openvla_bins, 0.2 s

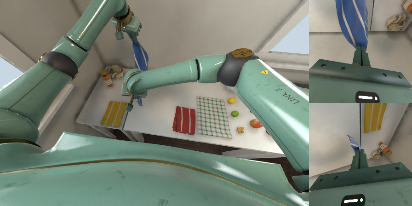R -115 -42 559, -27 15 95, -96 -8 -26, 2. L -104 -328 533, 13 9 99, -92 -37 16, 2. Base. Head 8 60. Camera 746, 0 -50 -87

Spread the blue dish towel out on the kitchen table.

111 130 116 106 126 136 1 120 122 152 137 124 111 0 128 128 128 128 128
